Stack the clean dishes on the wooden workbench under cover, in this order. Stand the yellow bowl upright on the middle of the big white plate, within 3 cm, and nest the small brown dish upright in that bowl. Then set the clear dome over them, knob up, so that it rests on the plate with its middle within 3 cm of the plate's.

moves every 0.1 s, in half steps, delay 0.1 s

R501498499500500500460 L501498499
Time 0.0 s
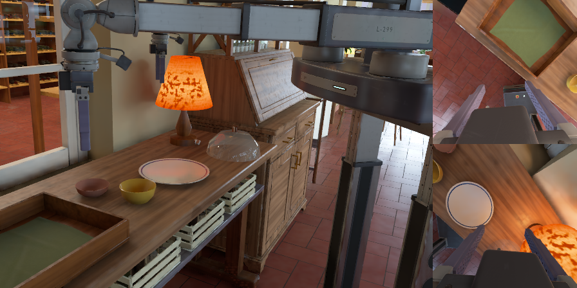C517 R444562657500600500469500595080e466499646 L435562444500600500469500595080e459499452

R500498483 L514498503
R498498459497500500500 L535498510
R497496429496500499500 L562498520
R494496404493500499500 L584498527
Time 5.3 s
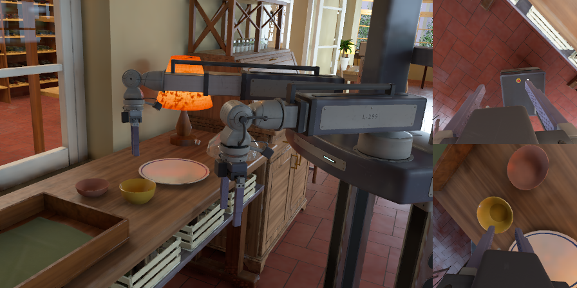C517 R436612568506598480470521593040e457551581 L512613469500600500469500595080e535551477

R501556499e500548500 L500558500e500548500
R500552500e499548501 L500554500e500548500
R500546500e496548504 L500546500e500548500
R500534500e497538503 L500536500e500538500
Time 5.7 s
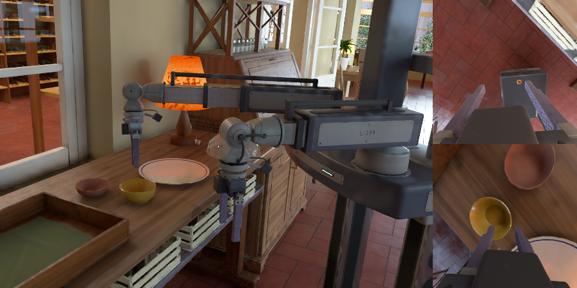C517 R436622567507598479470522593040e457561581 L512623469500600500469500595080e535561477

R500520500e499522501 L500520500e500522500
L500506500
hold
hold
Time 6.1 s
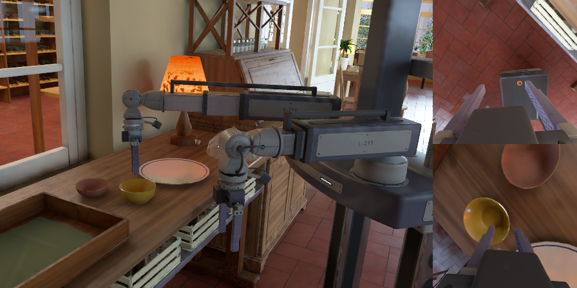C517 R436627568507597479470522593040e457566581 L512629469500600500469500595080e535566477

R501502499 L501504499
R501516499e500518500 L501516499e500518500
R501532499e500534500 L500534500e500534500
R500544500e500544500 L501544501e501544501
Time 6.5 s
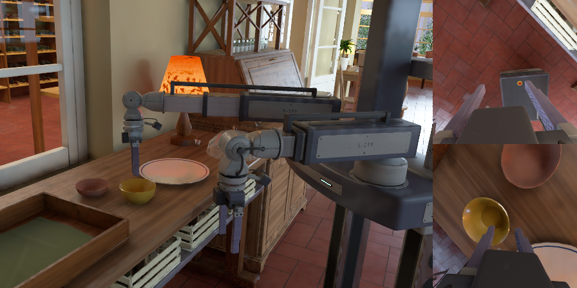C517 R436629567507597479470523593040e457567581 L512631469500600500469500595080e535567477

R500544500e499546501 L501544501e501546501
R500532500e499534501 L500532500e500534500
hold
hold
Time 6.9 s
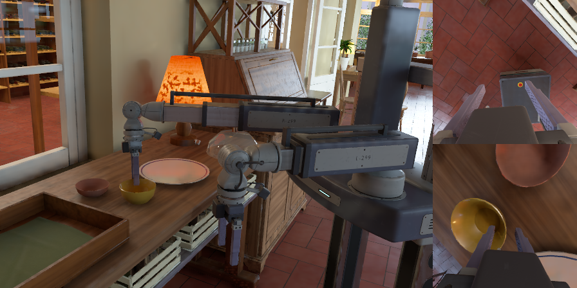C517 R436637567507597479470523593040e457576581 L512639469500600500469500595080e535576477

hold
hold
hold
R500498500500500500460
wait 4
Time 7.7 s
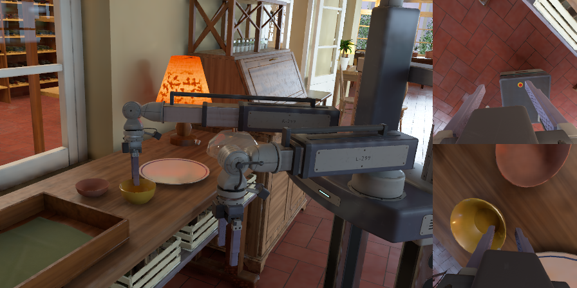C517 R436637568507597478470523593040e457576581 L512639469500600500469500595080e535576477

hold
hold
hold
hold
